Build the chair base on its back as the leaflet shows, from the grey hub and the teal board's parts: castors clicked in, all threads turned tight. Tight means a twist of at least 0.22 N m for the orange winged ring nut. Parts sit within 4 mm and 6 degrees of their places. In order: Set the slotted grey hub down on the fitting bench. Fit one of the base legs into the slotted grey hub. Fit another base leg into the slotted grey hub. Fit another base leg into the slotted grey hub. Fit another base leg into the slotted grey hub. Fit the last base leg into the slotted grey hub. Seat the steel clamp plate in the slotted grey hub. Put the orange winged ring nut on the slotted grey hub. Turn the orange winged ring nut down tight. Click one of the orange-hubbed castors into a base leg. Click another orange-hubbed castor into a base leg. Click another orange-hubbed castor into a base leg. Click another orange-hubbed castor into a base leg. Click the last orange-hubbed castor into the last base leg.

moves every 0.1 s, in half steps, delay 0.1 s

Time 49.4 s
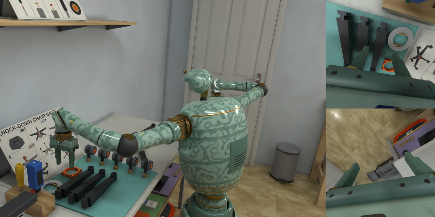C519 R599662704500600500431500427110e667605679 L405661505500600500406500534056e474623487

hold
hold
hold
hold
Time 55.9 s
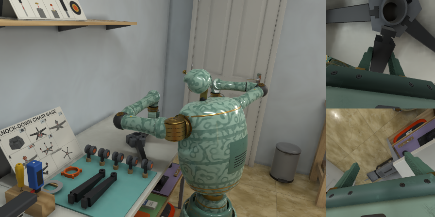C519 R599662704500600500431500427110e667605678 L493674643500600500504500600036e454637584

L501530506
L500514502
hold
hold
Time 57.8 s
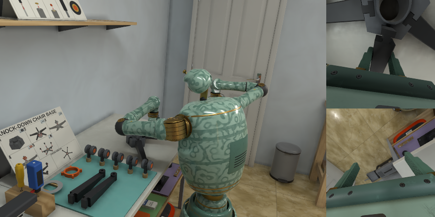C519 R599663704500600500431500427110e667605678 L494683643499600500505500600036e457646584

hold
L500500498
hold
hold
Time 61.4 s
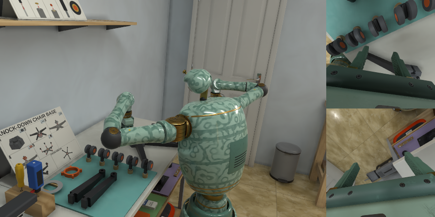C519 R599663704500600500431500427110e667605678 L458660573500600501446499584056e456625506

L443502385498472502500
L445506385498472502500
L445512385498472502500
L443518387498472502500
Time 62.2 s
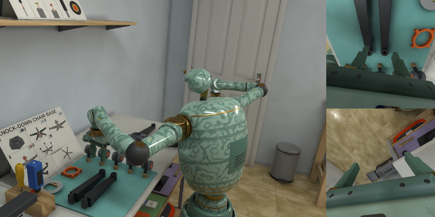C519 R599662704500600500431500427110e667605678 L435665526500600501417500556056e485626478

L452536399498476502500e518516491
L456534412498478502500e509516496
L465532426498482502500
L473530440498486502500
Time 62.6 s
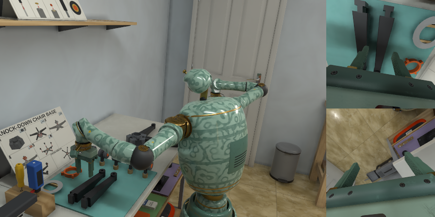C519 R599662704500600500431500427110e667605678 L425673506501600500409500541056e489629476

L481530462498492502500
L490530480498496502500
L498520489
hold
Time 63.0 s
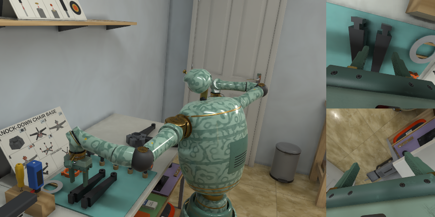C519 R599662704500600500431500427110e667605678 L421679499500600500407500536056e489631476

L500500498
hold
L500502500
L500518502500498500500
L497536504
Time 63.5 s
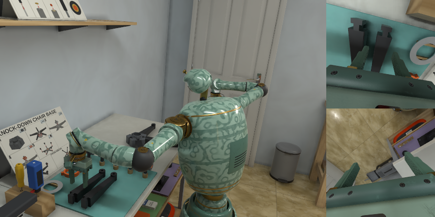C519 R599662704500600500431500427110e667605678 L421680499500600499407500536056e490631475

L498548502e502516500
L500552500e502520500
L500546500
L500536498
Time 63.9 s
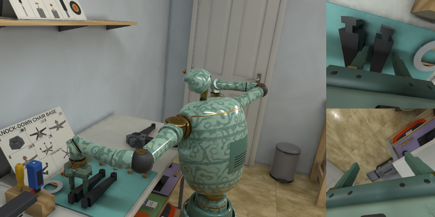C519 R599663704500600500431500427110e667605678 L421689499500600499406500535056e489634476

L502520500
L502506500
hold
hold
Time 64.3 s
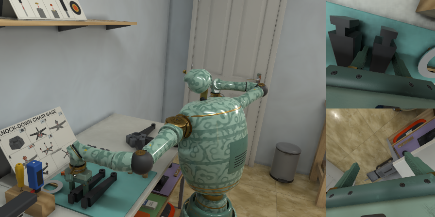C519 R599662704500600500431500427110e667605678 L421695499500600499406500535056e489634476

L500500500502500500460
L500500500502500500460
L500500500500500500460
L500498500500500500490
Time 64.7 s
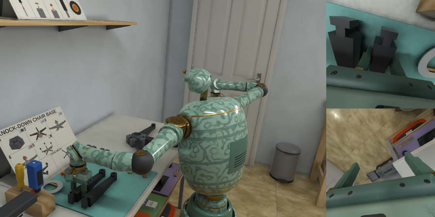C519 R599663704500600500431500427110e667605678 L421695499500600500406500535037e489634476

L500494500500500500490
L500476500500500500490
L502452500
L502430509500498500500
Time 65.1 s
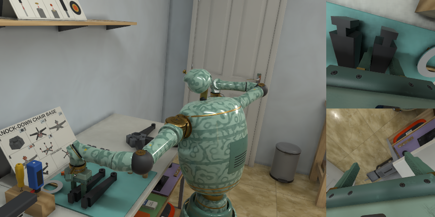C519 R599662704500600500431500427110e667605678 L421693499500600500406500535036e489634476

L504416519500494500500e496484501
L508408542500490500500e484480507
L511408567500486500500e473472513
L519424593500480498500e466470518
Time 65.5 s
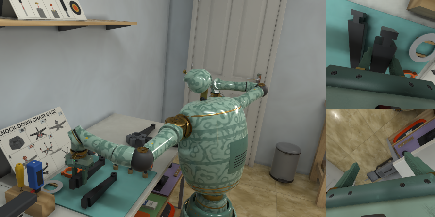C519 R599662704500600500431500427110e667605678 L422676504499600500405499531036e489630476

L523444610500476498500e459472525
L525466621502474498500e451482531
L525480625502472500500e446492536
L526490627502472500500e441498543
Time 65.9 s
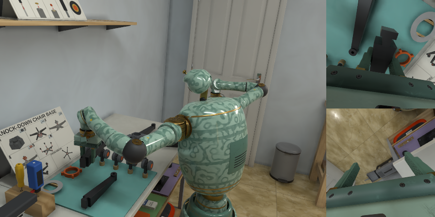C519 R599663704500600500431500427110e667605678 L426664526499600499401499515036e480625481

L528496628502472500500e432504556
L528498630502472498500
L526498629502472498500
L528498628502472500500
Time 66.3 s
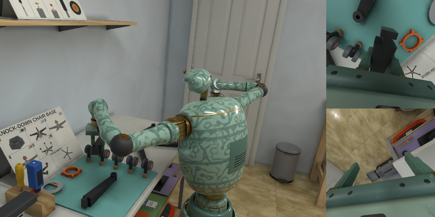C519 R599662704500600500431500427110e667605678 L432663553499600499400499493036e466625492

L528498628502472500500
L528496628502474500500
L528498628502474500500
L528498628504472501500
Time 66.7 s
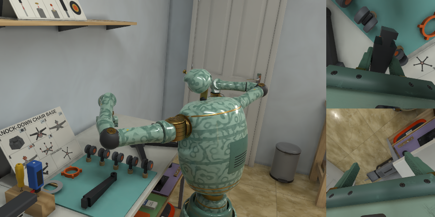C519 R599662704500600500431500427110e667605678 L437663580500600498404500473036e452628513

L526498627504472501500
L526496627502472502500
L528498628502472502500
L528498628504472503500
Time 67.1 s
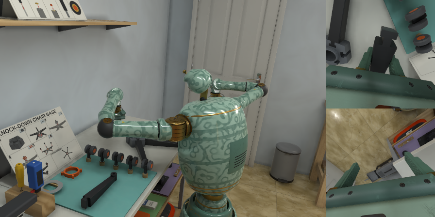C519 R599662704500600500431500427110e667605678 L442663607500600498412499453036e445626538

L526500627504472501500
L527510625504472501500
L525520623504474503500
L523538612504476503500
